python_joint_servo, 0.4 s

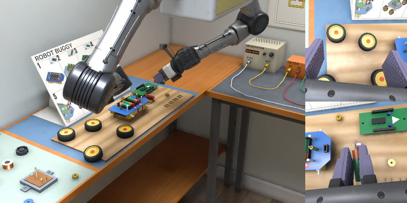R joints -6 41 -60 114 -38 -56 -98, 303 -174 973, 77 8 -63, 9 -100 -1, 13. L joints -5 55 -58 125 -32 -51 -100, 312 224 1038, 78 -17 -61, -21 -98 0, 94. Torso joints 639. Base. Camera -602 1199 1672, 51 -74 -44, -83 -56 -1
right.servo_j([-0.096, 0.712, -1.055, 1.986, -0.662, -0.979, -1.715])
right.gripper.move(0.013)
left.servo_j([-0.080, 0.956, -1.020, 2.186, -0.566, -0.897, -1.748])
left.gripper.move(0.094)
torso.move(0.639)
base.move(0.000, 0.000, 0.000)

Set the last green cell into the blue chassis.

right.servo_j([-0.022, 0.441, -1.091, 1.870, -0.692, -1.113, -1.805])
right.gripper.move(0.000)
left.servo_j([-0.080, 0.957, -1.020, 2.186, -0.565, -0.896, -1.748])
